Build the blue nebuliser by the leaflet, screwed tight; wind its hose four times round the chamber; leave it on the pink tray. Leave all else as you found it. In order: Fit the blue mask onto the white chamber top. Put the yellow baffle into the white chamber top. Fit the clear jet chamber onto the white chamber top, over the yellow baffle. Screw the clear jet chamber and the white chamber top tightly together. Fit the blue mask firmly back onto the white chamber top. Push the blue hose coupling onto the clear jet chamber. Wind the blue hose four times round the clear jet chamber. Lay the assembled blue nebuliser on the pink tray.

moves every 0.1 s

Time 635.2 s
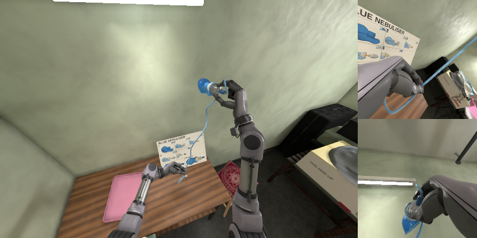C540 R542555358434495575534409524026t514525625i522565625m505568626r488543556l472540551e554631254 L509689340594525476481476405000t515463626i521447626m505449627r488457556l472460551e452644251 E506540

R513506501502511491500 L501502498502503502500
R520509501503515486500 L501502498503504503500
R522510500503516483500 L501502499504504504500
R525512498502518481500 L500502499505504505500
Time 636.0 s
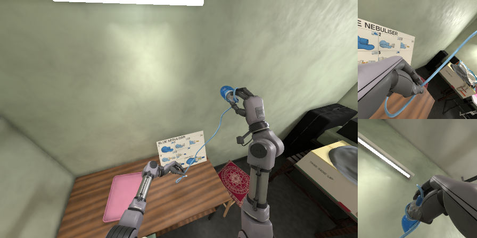C540 R561565357473515595495401514026t515525625i522565625m505568626r488543556l472540551e561636250 L508691339587539469473485405000t515463626i521447626m505449627r488457556l472460551e453641255 E506540

R527519489493512476500 L497501504508506507500
R528521486491511477500 L498500504508506508500
R529522483489511477500 L500500502509507508500
R529522480487510478500 L501499502509508507500
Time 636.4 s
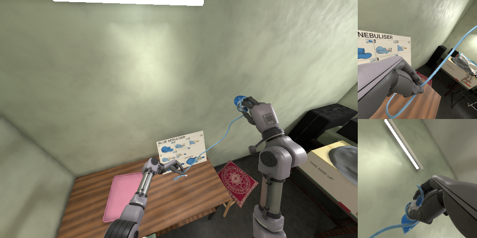C540 R573575351497532595466410529026t515525625i522565625m505568626r488543556l472540551e570638245 L507691340579551467465493407000t515463626i521447626m505449627r488457556l472460551e453638258 E506540

R530523477485509479500 L502498502510509507500
R531524474484508480500 L504496501511510507500
R532526470482508481500 L506496500512510507500
R531526467481507483500 L507497499511511507500
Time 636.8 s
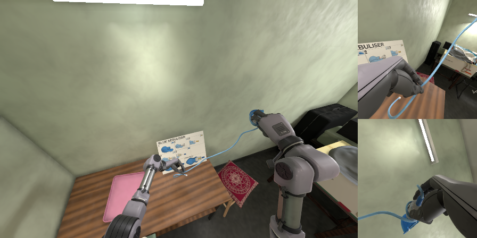C540 R587585340520550584448432552026t515525625i522565625m505568626r488543556l472540551e581640239 L508691341569564466453503412000t515463626i521447626m505449627r488457556l472460551e456636260 E506540

R530527465480507485500 L509497498511512507500
R528527463479506487500 L511498496511512506500
R526530461478505489500 L511502493511512505500
R523533461477504492500 L508506491510511505500
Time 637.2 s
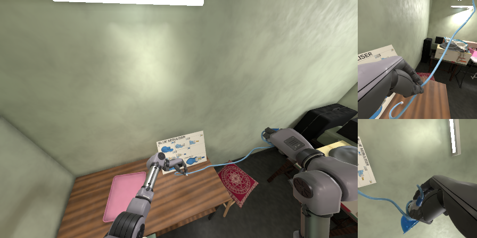C540 R599598324538566565443461572026t515525625i522565625m505568626r488543556l472540551e594639229 L512691339557575466438512422000t515463626i521447626m505450627r488457556l472460551e459633262 E506540

R520535463477503495500 L507508490508510505500
R516539463476503499500 L504511489506509505500
R513541464476503502500 L501513489505508505500
R510543466476504504500 L497515489504507505500
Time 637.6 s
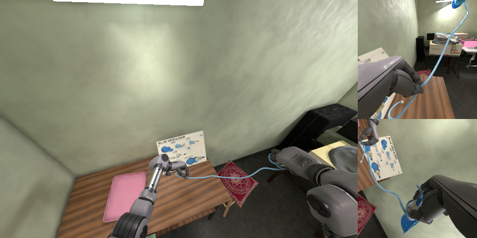C540 R606614308542582539446488583026t514525625i522565625m505568626r488543556l472540551e607636217 L513695335547582467428514432000t515463626i521447626m505450626r488457556l472460551e461634261 E506540

R507540469478504506500 L497515490503506504500
R504526479485503505500 L497510493
R501509492 L499503498501501501500
hold
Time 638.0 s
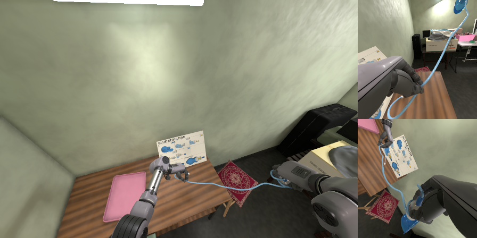C540 R608625299539590519449504586026t514525625i522565625m505568626r488543556l472540551e613634211 L512700332542584467424513436000t515463626i521447626m505450626r488457556l472460551e462635260 E506540

R499500501
L500500500
hold
R500500500
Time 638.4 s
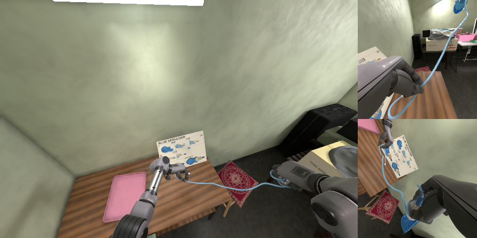C540 R608625299539590519449503586026t514525625i522565625m505568626r488543556l472540551e612634211 L512699332542585467424513437000t515463626i521447626m505450626r488457556l472460551e462635260 E506540

R500511490494501502500 L498504498501501501500
R499528476485504506500 L495510495502502502500
R496538465479505510500 L493514493502502503500
R492539462477506513500 L491515493
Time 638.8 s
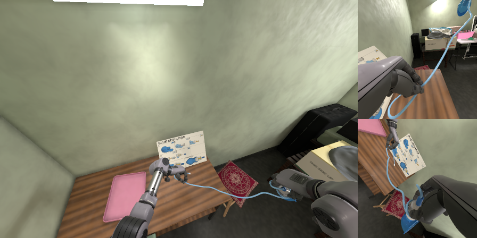C540 R607635290532595502452515587026t514525625i522565625m505568626r488543556l472540551e616632205 L510703330539586468422513438000t515463626i521447626m505450626r488457556l472460551e461636259 E506540

R488534462477507514500 L491513495502501502500
R483531462478507515500 L491512496502500502500
R479525462479507516500 L492511497
R477519464479508516500 L494512497500498501500
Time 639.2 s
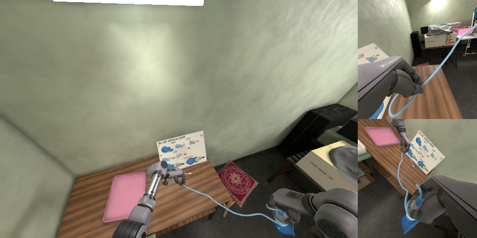C540 R599648273511595470455532584026t514525625i522565625m505568626r488543556l472540551e622627195 L506708329537588470422512439000t515463626i521447626m505450626r488457556l472460551e460638257 E506540

R474513467479508517500 L496511498500497500500
R470508468479508518500 L498511498500497499500
R467500471480508518500 L499509497499496498500
R464493476481507519500 L500506499499495497500
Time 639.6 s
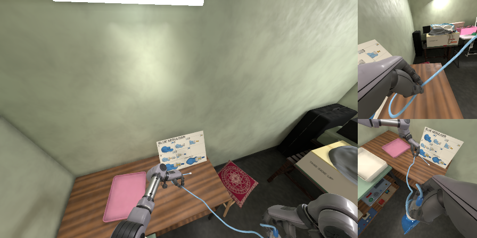C540 R587651259485581444455545577026t514525625i522565625m505568626r488543556l472540551e625624191 L505712328540587471425513435000t515463626i521447626m505450626r488457556l472460551e459639256 E506540

R462485482482506520500 L500502500498494496500
R460478487483506521500 L500498502498494495500
R459471494486506523500 L501493505497493494500
R458466501488505525500 L502488509497492492500
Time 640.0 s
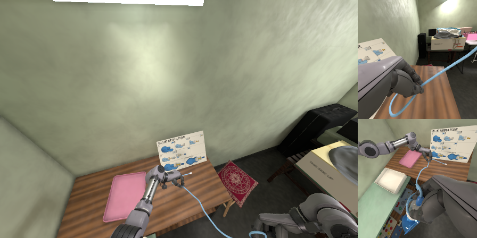C540 R569642252459558430447548570026t514525625i522565625m505568626r488543556l472540551e624624192 L506712328548583472432515428000t515463626i521447626m505449627r488457556l472460551e457641254 E506540

R461462509492504525500 L503482514497492491500
R462459515495504526500 L502478517497491490500
R466459519498504527500 L501475518497491490500
R470460521500504527500 L501474517496491489500
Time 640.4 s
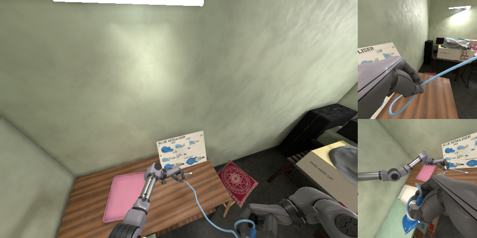C540 R553626257439534428436533570026t514525625i522565625m505568626r488543556l472540551e619630199 L507703335562575475443520420000t515463626i521447626m505449627r488457556l472460551e455640255 E506540

R474462523502504526500 L500476515495492489500
R478467522503503523500 L499480512494493490500
R483473519503503520500 L499486507494494491500
R486478516502503516500 L499490504495495493500
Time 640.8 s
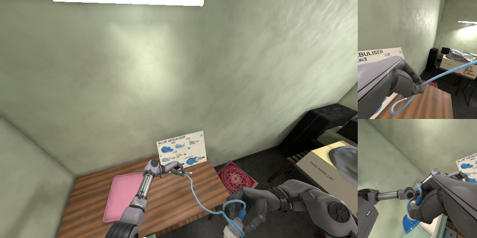C540 R544611266428514432432508573026t514525625i522565625m505568626r488543556l472540551e611637207 L508694340574563477455521413000t515463626i521447626m505449627r488457556l472460551e453640256 E506540

R492486511501503511500 L500495502497497495500
hold
hold
R500500500500500500500
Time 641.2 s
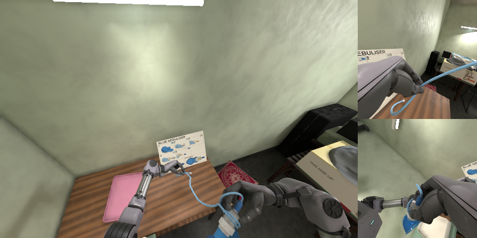C540 R542607269425508434434501575026t514525625i522565625m505568626r488543556l472540551e608638209 L508692340577559477458520411000t515463626i521447626m505449627r488457556l472460551e452640256 E506540

hold
hold
hold
hold
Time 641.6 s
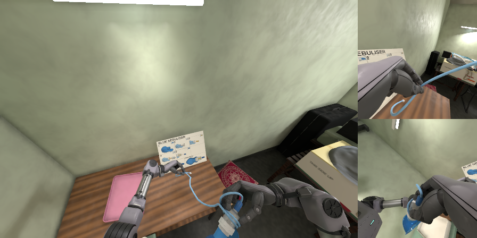C540 R541607269425508434434501575026t514525625i522565625m505568626r488543556l472540551e608639209 L508693340577559477458520411000t515463626i521447626m505449627r488457556l472460551e452640256 E506540

hold
hold
hold
hold
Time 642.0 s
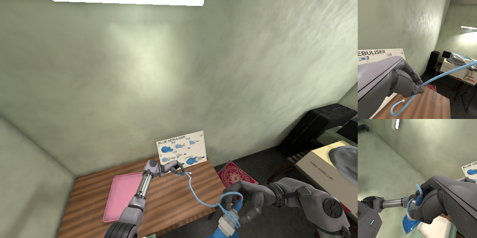C540 R541607269425508434434501575026t514525625i522565625m505568626r488543556l472540551e608639209 L508693340577559477458520411000t515463626i521447626m505449627r488457556l472460551e452640256 E506540

hold
hold
R506509492499499493500 L500504498502502503500
R512520484497497486500 L501509496504504507500
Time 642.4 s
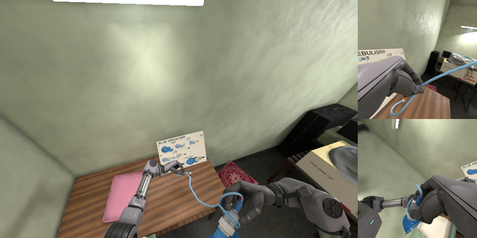C540 R542608268426510434433503575026t514525625i522565625m505568626r488543556l472540551e609638208 L507693340576561477457521412000t515463626i521447626m505449627r488457556l472460551e452640256 E506540

R519530478496496479500 L502515492506506509500
R523535477497496476500 L502520489507508511500
R528539477498497473500 L500524485506509512500
R532542477499497472500 L500526482505510512500
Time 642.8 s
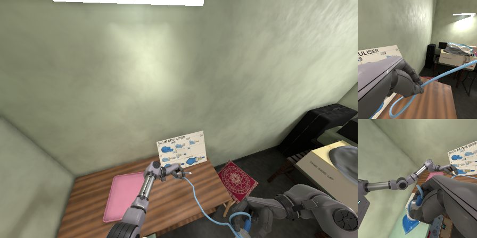C540 R552623258436530429435528571026t514525625i522565625m505568626r488543556l472540551e618631200 L508701336564573476445521419000t515463626i521447626m505449627r488457556l472460551e455640256 E506540

R535541481502496473500 L498526481504509511500
R536540485504495474500 L497523483503509510500
R535534492507495477500 L497517487502508508500
R533528497509496480500 L498511492502507507500
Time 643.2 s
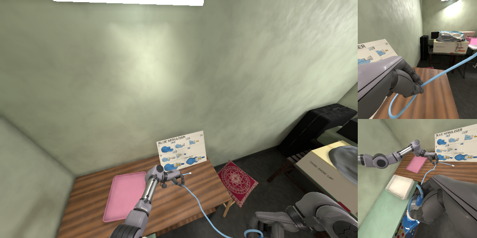C540 R567640252454553429446547570026t514525625i522565625m505568626r488543556l472540551e624625193 L506711329550582472433516427000t515463626i521447626m505449627r488457556l472460551e457641255 E506540

R529521502509496483500 L499507496502505506500
R524516503508497486500 L500504498502504504500
R513509504505498492500
hold
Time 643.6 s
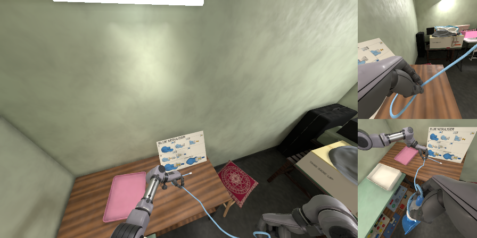C540 R577648253469568433452549573026t514525625i522565625m505568626r488543556l472540551e625623191 L506713327544585472428514432000t515463626i521447626m505450627r488457556l472460551e458640255 E506540

hold
R500499500
hold
hold
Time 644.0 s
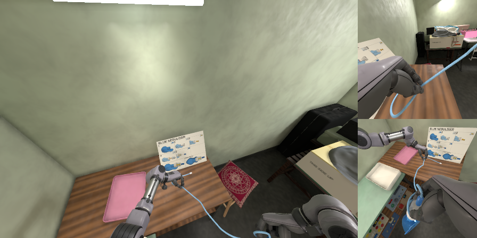C540 R577648253469568434452549573026t514525625i522565625m505568626r488543556l472540551e625623191 L505713327544585472428514432000t515463626i521447626m505450627r488457556l472460551e458640255 E506540

hold
hold
R512506505506498494500 L500500500501502502500
R524512511512495488500 L500499500501503503500
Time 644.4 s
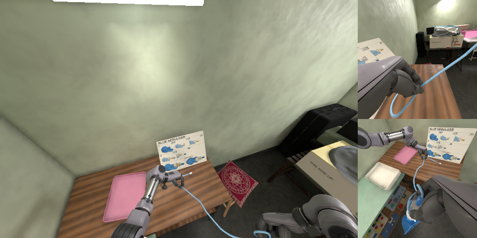C540 R579649254471570435452548573026t514525625i522565625m505568626r488543556l472540551e625623191 L505713327543586472428513432000t515463626i521447626m505450627r488457556l472460551e458640255 E506540

R534513519516493483500 L501497500501504503500
R537509524519492481500 L502496500501504503500
R536501530521492480500 L504494500501504502500
R535493533522491480500 L506491500500503501500
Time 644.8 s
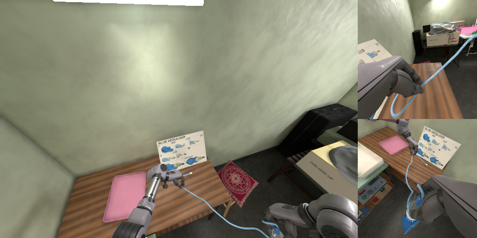C540 R594653264497589454456540580026t514525625i522565625m505568626r488543556l472540551e624625191 L506712327538588471424512437000t515463626i521447626m505450626r488457556l472460551e460639256 E506540

R529484537523491481500 L505489501
R525476539524491482500 L506487502499501499500
R520467541525491482500 L508485503499501498500
R516461541526491483500 L510482507499500498500
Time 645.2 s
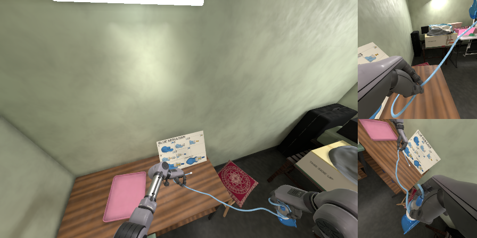C540 R606644281525596487454524585026t514525625i522565625m505568626r488543556l472540551e620629198 L509707328538587469422512438000t515463626i521447626m505450626r488457556l472460551e461638256 E506540

R510456539525492484500 L511482509498499497500
R507452538525492485500 L513482509497498496500
R501450537525493487500 L512483510497497496500
R498450536525494489500 L511483511497496496500
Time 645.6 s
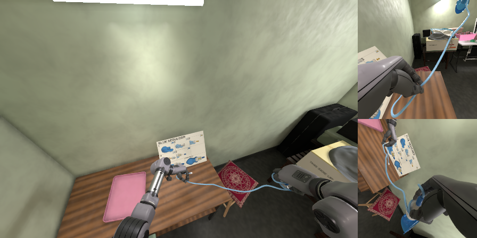C540 R609625298543587523447504585026t514525625i522565625m505568626r488543556l472540551e615633208 L514699332543584467425513436000t515463626i521447626m505450626r488457556l472460551e463635259 E506540

R493451535525494492500 L507484510497495496500
R488451536525494494500 L502483511496494495500
R484453538525494497500 L499484511494492494500
R481456540524494500500 L495485512493490494500
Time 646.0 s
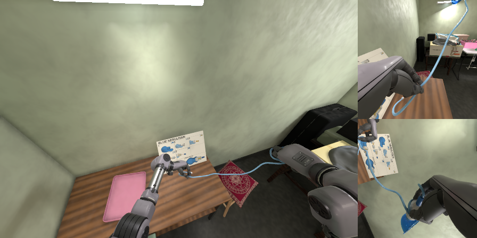C540 R605604314546570554440480577026t514525625i522565625m505568626r488543556l472540551e604637221 L516692336551579466431514429000t515463626i521447626m505450626r488457556l472460551e462633261 E506540

R478460542524493503500 L492488511492489494500
R475464542523492506500 L490492508490488494500
R471467541522491508500 L489495507489488493500
R467468539521490510500 L490497505488488492500
